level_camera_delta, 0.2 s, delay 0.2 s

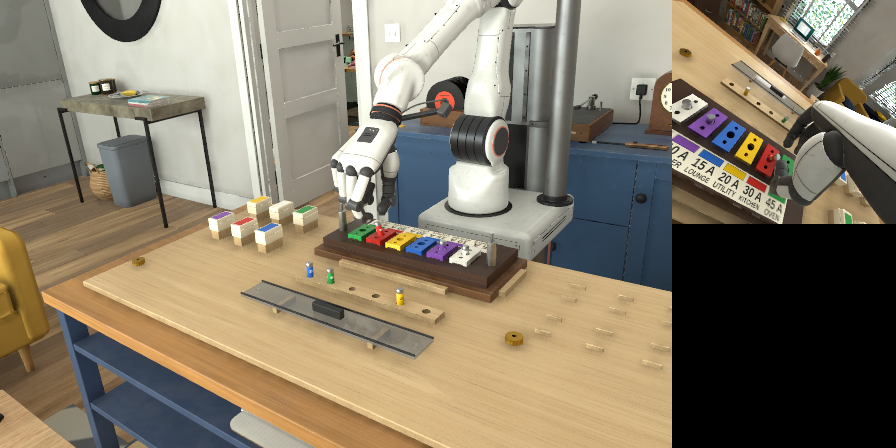R 45 426 1075, -2 100 -2, -61 -3 -79, 14, tips 24 42 154, 25 92 157, 9 62 105, -14 58 92, -31 56 82. Base. Camera 1358, -3 37 93, 100 7 0

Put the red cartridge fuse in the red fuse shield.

R506497496502500499491t501508498i501492497m500500500r500499500l501500501
